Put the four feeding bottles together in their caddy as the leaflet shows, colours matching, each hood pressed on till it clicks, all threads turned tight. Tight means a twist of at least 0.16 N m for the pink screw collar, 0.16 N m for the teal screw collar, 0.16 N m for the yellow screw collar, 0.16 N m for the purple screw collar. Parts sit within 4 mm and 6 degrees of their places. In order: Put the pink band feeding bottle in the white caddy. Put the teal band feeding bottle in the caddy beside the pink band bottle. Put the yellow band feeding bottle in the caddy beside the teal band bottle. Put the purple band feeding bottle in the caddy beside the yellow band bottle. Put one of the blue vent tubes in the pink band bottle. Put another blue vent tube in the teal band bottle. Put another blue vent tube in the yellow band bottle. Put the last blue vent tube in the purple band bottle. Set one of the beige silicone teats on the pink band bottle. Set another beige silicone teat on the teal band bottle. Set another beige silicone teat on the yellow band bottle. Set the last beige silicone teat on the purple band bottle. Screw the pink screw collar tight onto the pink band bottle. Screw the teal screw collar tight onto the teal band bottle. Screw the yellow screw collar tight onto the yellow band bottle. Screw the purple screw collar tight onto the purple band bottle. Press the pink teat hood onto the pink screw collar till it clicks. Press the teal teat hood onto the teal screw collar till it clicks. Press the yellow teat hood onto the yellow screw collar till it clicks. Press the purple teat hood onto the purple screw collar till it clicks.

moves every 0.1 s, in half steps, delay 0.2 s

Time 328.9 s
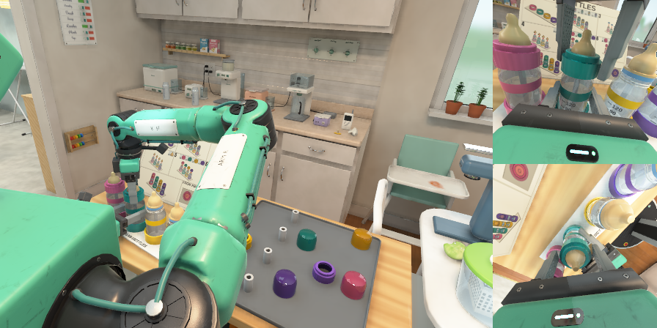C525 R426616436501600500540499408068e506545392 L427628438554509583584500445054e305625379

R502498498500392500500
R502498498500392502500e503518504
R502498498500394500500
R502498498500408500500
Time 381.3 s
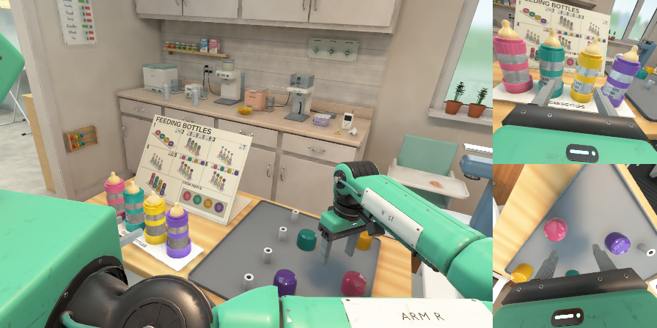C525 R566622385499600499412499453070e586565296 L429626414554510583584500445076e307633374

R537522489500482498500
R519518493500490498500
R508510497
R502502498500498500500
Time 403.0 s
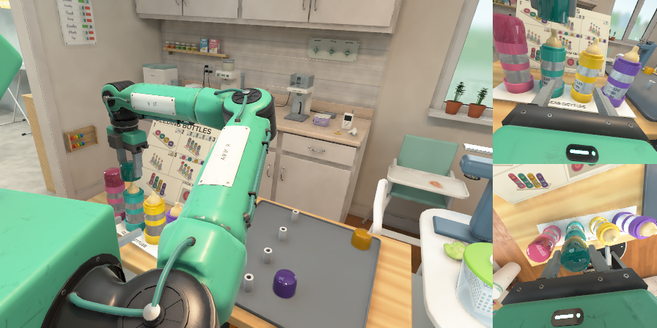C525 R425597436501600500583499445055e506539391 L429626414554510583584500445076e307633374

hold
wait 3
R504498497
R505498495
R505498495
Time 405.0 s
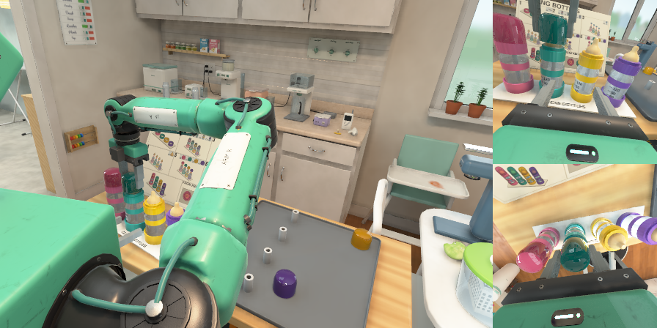C525 R426606436501600500584499445055e506543392 L429626414554510583584500445076e307633374

hold
R504506497
R506514497
R504516497
R502512498
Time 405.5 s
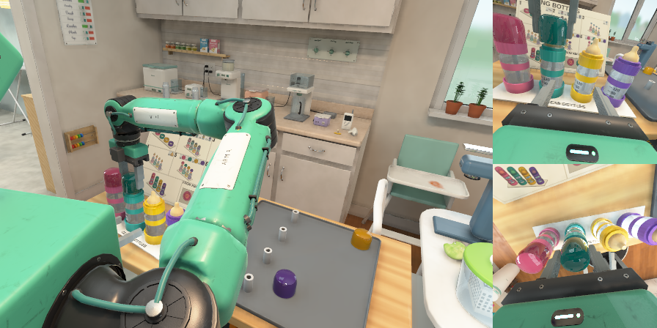C525 R426606436501600500584499445055e506544392 L429626414554510583584500445076e307633374

R501506496
R502504498
hold
hold
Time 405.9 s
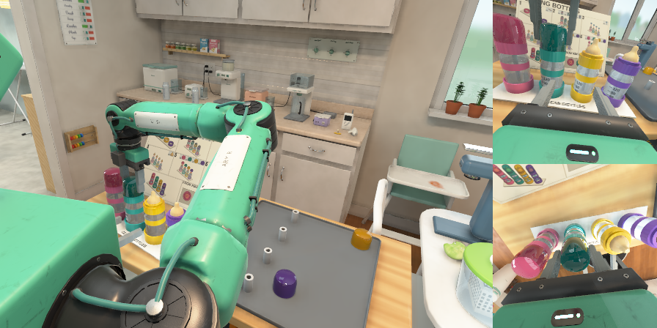C525 R426609436501600500583499445055e507545392 L429626414554510583584500445076e307633374

R502510498
R502514498
R504520497
R504524497
R502524498
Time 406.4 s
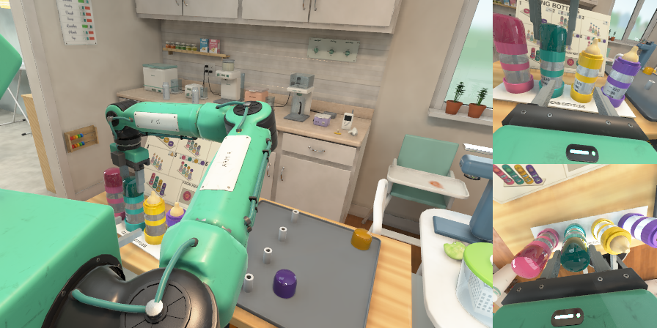C525 R426609436501600500583499445055e507545392 L429626414554510583584500445076e307633374

hold
R504514497
R504506497
R502498498
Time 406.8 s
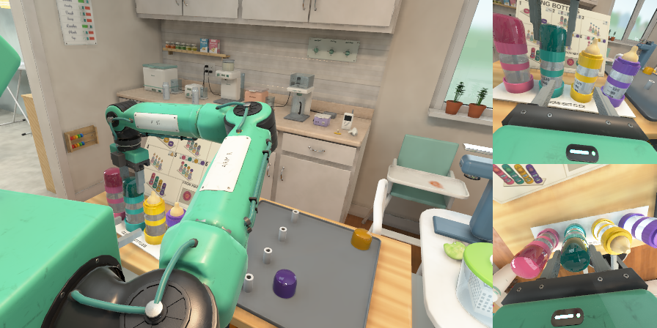C525 R426609436501600500584499445055e507545392 L429626414554510583584500445076e307633374

R502492498
R504490497
R501490496
hold
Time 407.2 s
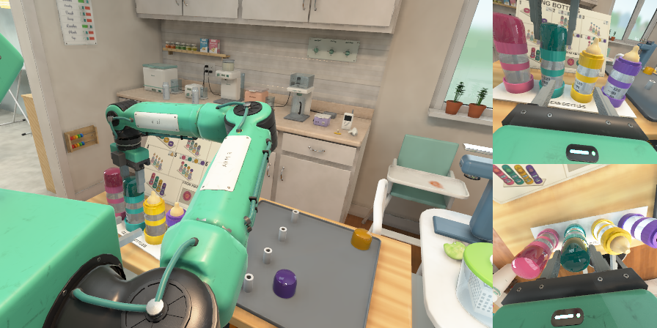C525 R426609436501600499584499445055e507545392 L429626414554510583584500445076e307633374

hold
hold
R502500498
R502504498
R501504496
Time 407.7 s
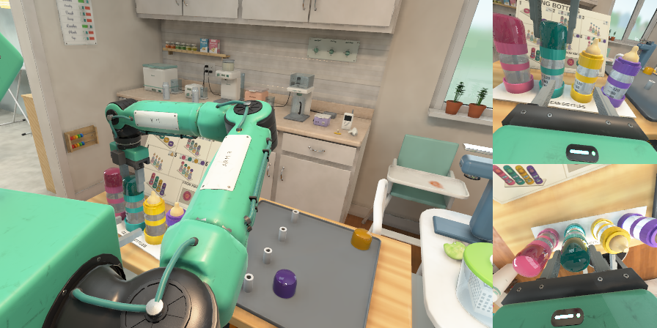C525 R426608436501600500584499445055e507545392 L429626414554510583584500445076e307633374

R501502496
hold
hold
hold
R502498498500500500515
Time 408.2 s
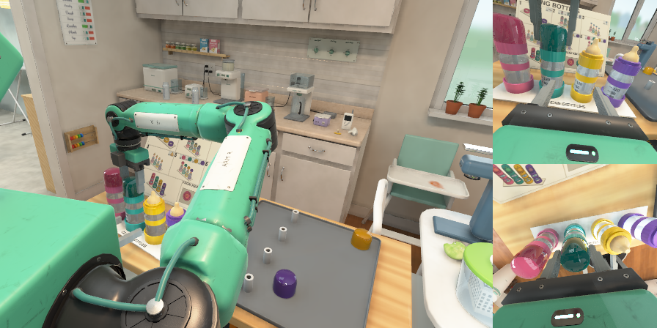C525 R426609436501600500584499445055e507545392 L429626414554510583584500445076e307633374

hold
hold
hold
R502490498
R502474498
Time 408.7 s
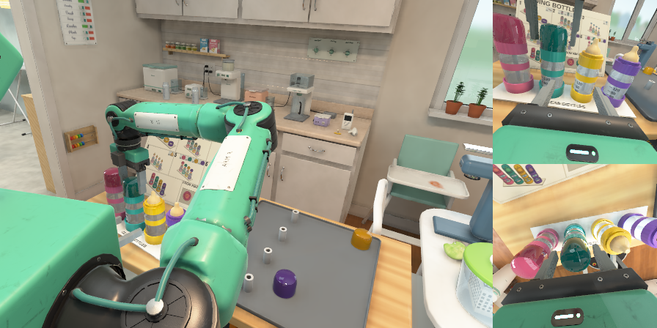C525 R426609436501600500584499445070e507545392 L429626414554510583584500445076e307633374

R504448497
R506420497e498458486
R526418497
R556442496
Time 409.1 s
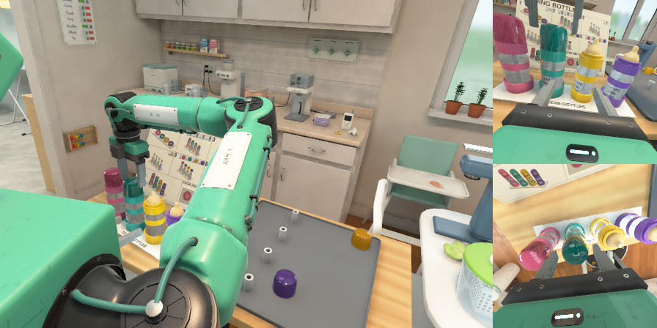C525 R426601436501600500584499445070e507543392 L429626414554510583584500445076e307633374

R586476496
R604504496500502500500
R610518495
R610520493500502500500
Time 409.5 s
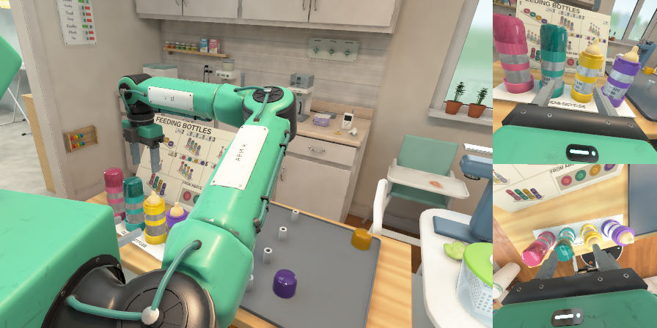C525 R436591435501600500584499445070e515536387 L429626414554510583584500445076e307633374

R610520493e582514463
R610520493
R610520495500502500500
R608522495
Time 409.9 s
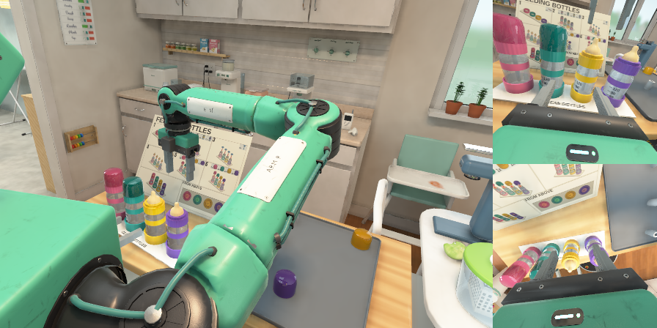C525 R463596434501600500583500444070e535540379 L429626414554510583584500445076e307633374

R608522495
R608520493e560518453
R610520493500502498500e556518452
R608518493e550518453
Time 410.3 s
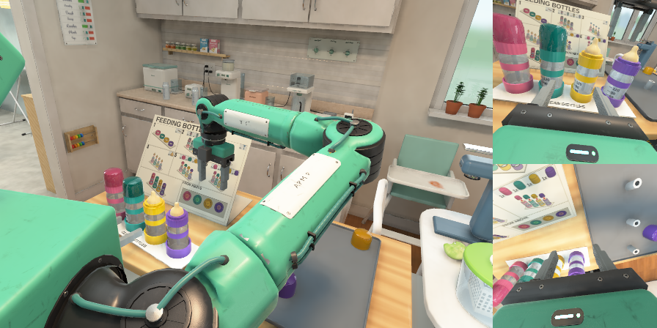C525 R487601433500600500582500443070e551545369 L429626414554510583584500445076e307633374

R608520495e546520453
R608520495500502500500
R608520495
R608520495
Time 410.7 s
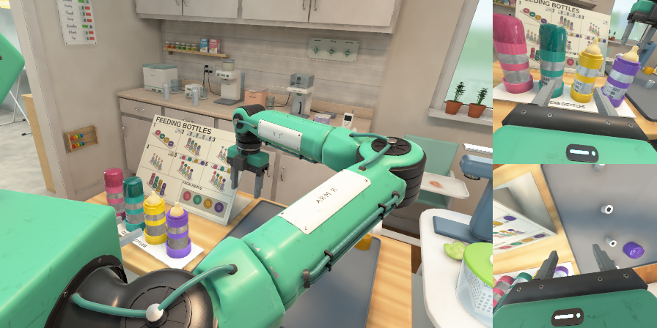C525 R511606432500600500582500443070e563548358 L429626414554510583584500445076e307633374

R608520495500502498500
R608520493e525514462
R606520494e521510465
R606520496
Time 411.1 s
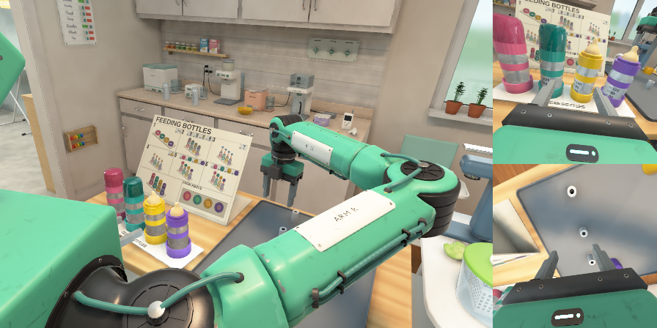C525 R534611431500600499581500441070e571554348 L429626414554510583584500445076e307633374

R608520495500502498500
R608520495
R606520496502502500500
R606518496502502500500
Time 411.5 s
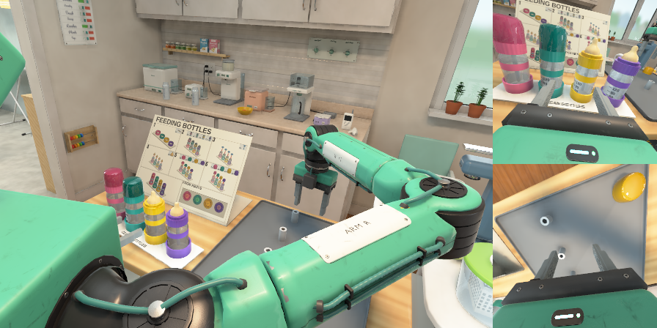C525 R558616430500600499581499441070e576557340 L429626414554510583584500445076e307633374

R608520493e503508495
R606520496
R596520495500502498500
R582522495
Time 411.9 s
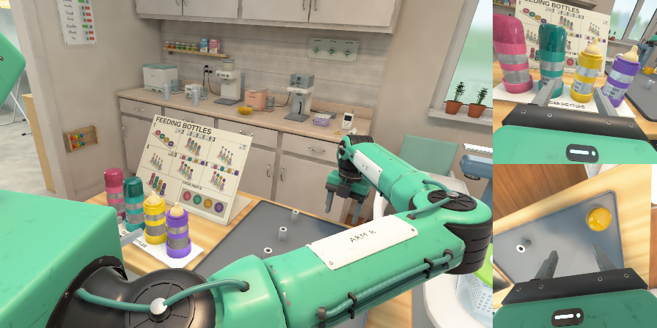C525 R582621429499600500580500440070e578560337 L429626414554510583584500445076e307633374

R560522496
R534520497
R514514500
hold
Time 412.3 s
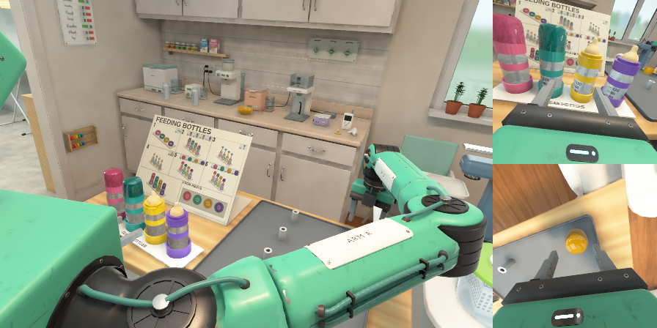C525 R598626428499600499580500439070e578563338 L429626414554510583584500445076e307633374

R498500498
hold
hold
R498496498
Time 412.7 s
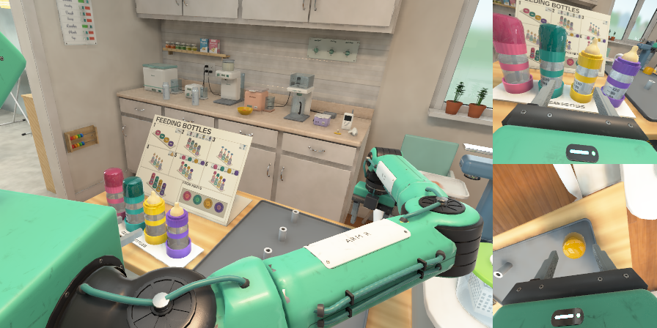C525 R600628428500600499580500439070e577564339 L429626414554510583584500445076e307633374

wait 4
R494496499
R492496499
hold
hold
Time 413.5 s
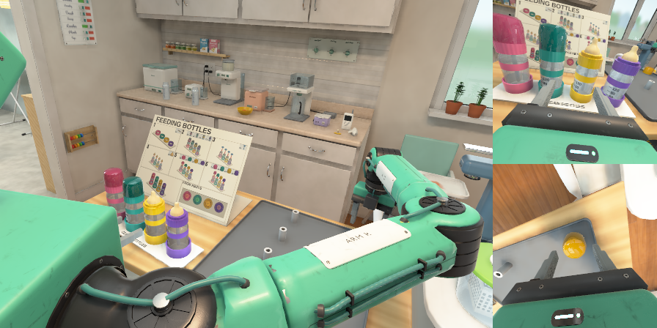C525 R599628428500600499580500439070e577564339 L429626414554510583584500445076e307633374

R498498498
R495508497
R493522495
R493538495
R495546497
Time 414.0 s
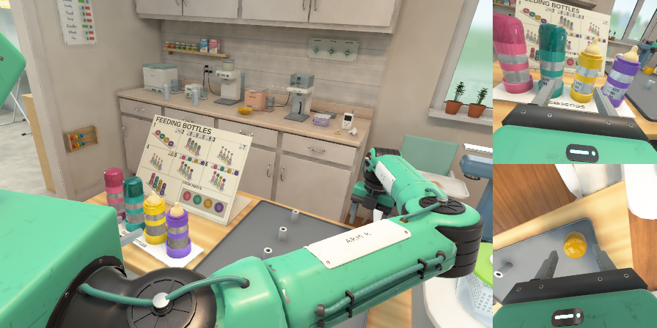C525 R599629429500600499580500439070e578564339 L429626414554510583584500445076e307633374

R498538498
R498522498
R498508498
R498500498
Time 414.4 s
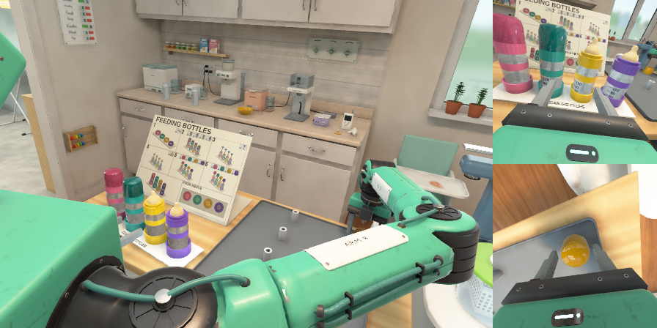C525 R598638428500600499580499439070e578568339 L429626414554510583584500445076e307633374

hold
hold
R498498498
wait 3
R498496498500500500460
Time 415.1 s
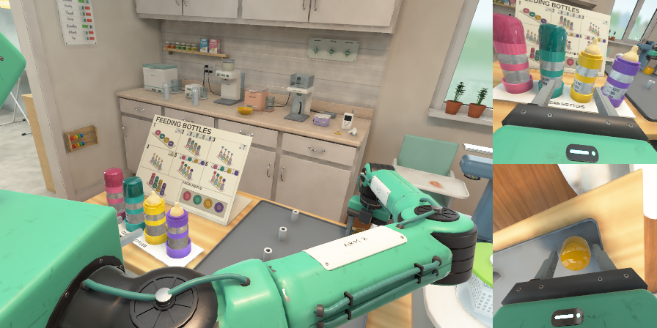C525 R598640428500600499580500439070e578568339 L429626414554510583584500445076e307633374

R498496498500500500460
R498496498502500500460
R498496498502500500490
R498488498500500500490
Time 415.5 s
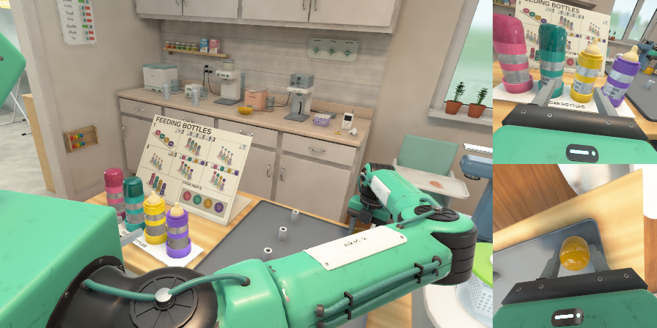C525 R598639428500600499580500439056e578568339 L429626414554510583584500445076e307633374

R494474499500500500490
R477456497
R453444494e503472490
R427446494
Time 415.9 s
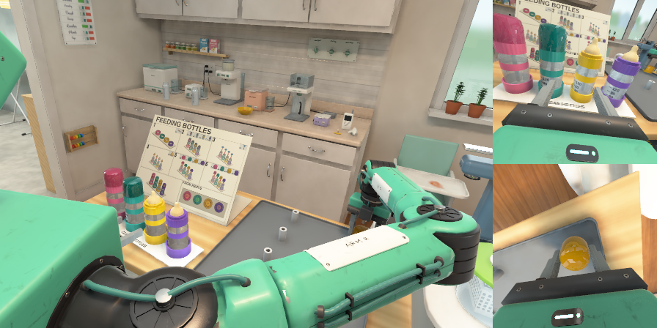C525 R597636428500600500579500439055e578568338 L429626414554510583584500445076e307633374

R404458495498498500500
R394468494
R392470494
R392472494500498500500
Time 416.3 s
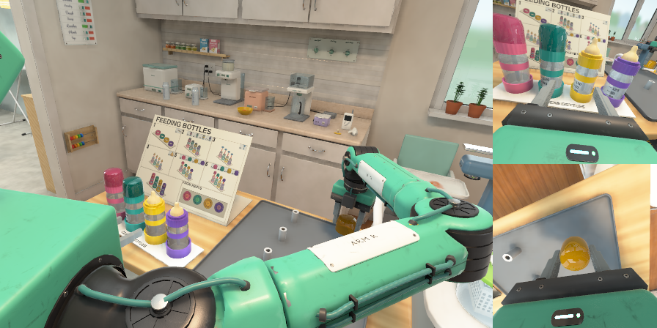C525 R584627428500600500580499440055e579563335 L429626414554510583584500445076e307633374

R392472494e492482513
R390472493e489480520
R392470492500498502500e487484524
R392472494e484486530
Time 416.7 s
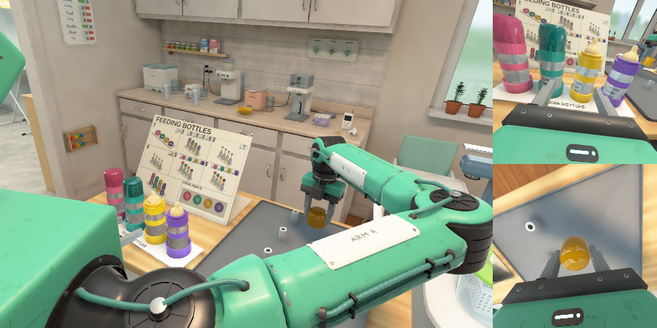C525 R561621427501600500581499441055e578560336 L429626414554510583584500445076e307633374

R392472494e479482537
R392472494
R392472494500498500500
R392470492
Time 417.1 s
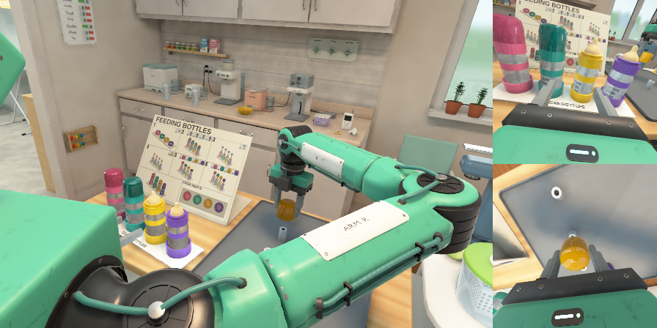C525 R535615426501600500581499441055e575556342 L429626414554510583584500445076e307633374

R394470492e466476547
R394472494498498502500e462476550
R394472494e457476552
R394474494500498500500e453478553
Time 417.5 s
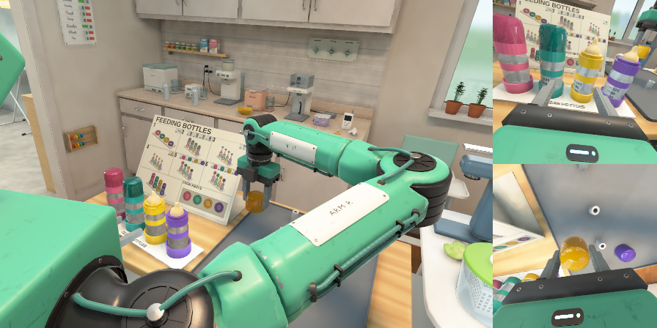C525 R512609425501600500582499442055e569551351 L429626414554510583584500445076e307633374

R394472494e449478553
R394472492e443476554
R394472492500498502500e439476553
R394472492e436480551
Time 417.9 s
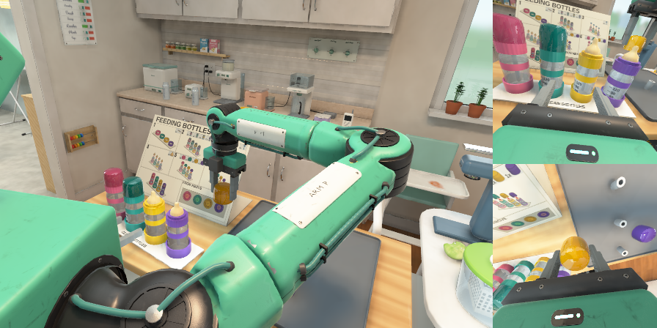C525 R489603425501600500582499443055e559546362 L429626414554510583584500445076e307633374

R394472494500498500500e430478550
R394472494500498500500e426478548
R396472494e425480544
R404480493e428484538
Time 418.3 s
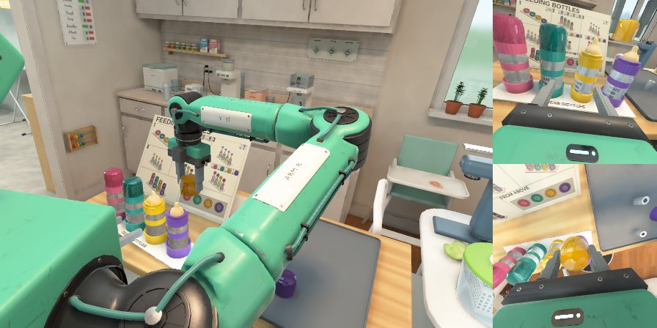C525 R466598424501600499583499444055e545541373 L429626414554510583584500445076e307633374

R418492493e436492533
R441506494500498502500e453502525
R467516496
R490516497
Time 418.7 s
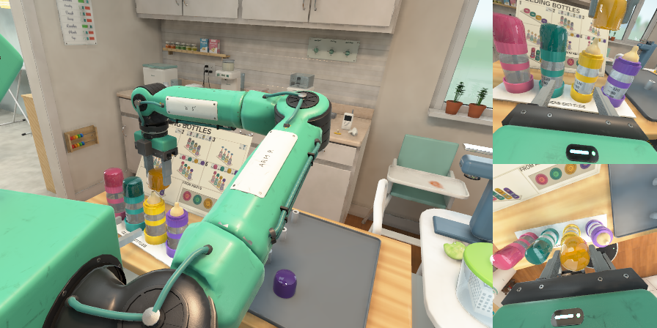C525 R447595423501600500583499445055e530537381 L429626414554510583584500445076e307633374

R500508498
hold
hold
hold
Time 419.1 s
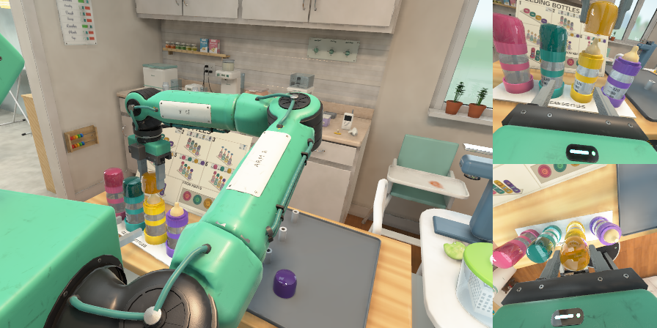C525 R444598424501600500584499445055e527538383 L429626414554510583584500445076e307633374

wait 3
R503498495
hold
R504500497
hold
hold
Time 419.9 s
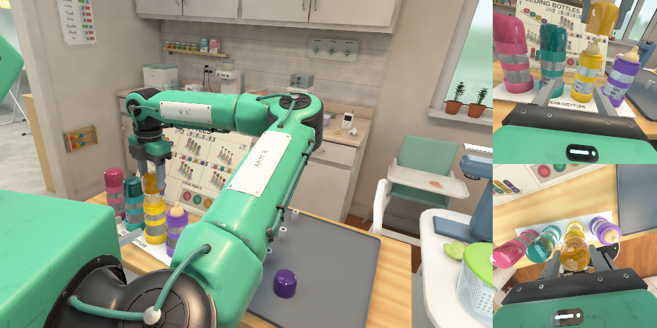C525 R444598423501600500584499445055e527538383 L429626414554510583584500445076e307633374

R500506498
R499516496
R497526496
R497532496
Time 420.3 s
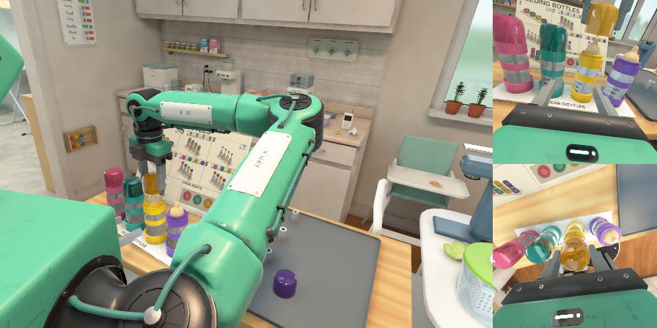C525 R445599423501600500584499445055e527538383 L429626414554510583584500445076e307633374

R499526496
R502516498
R502506498
hold
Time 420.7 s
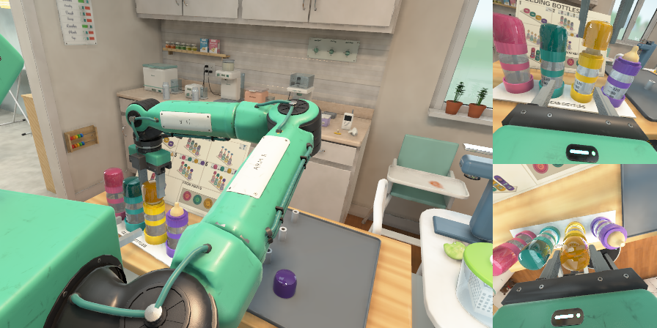C525 R444605423501600499584499445055e527541384 L429626414554510583584500445076e307633374

hold
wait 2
R502506498
R504514497
R502514498
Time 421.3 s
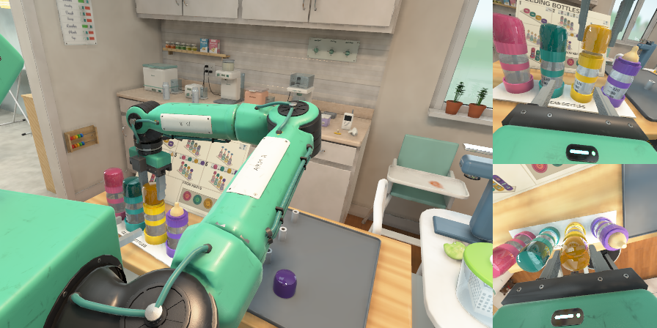C525 R444606423501600500584499445055e527542384 L429626414554510583584500445076e307633374

R502510498
R502506498
R502502498
hold
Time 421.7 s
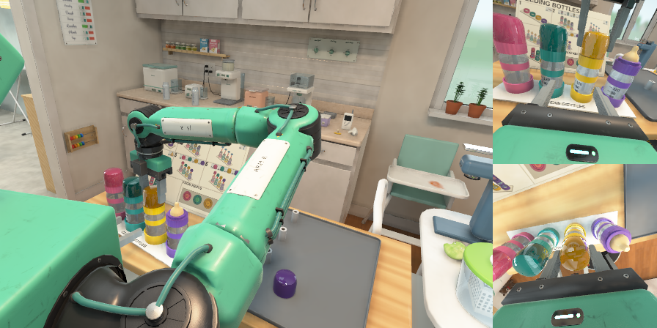C525 R444609423501600500584499445055e527543385 L429626414554510583584500445076e307633374

hold
R502508498
R502514498
R502520498
R502524498
R502524498
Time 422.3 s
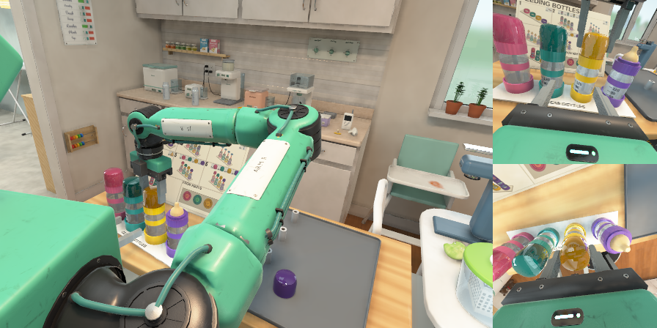C525 R444609423501600500584499445055e527544385 L429626414554510583584500445076e307633374

hold
R502514498
R502506498
R502498498
R502492498
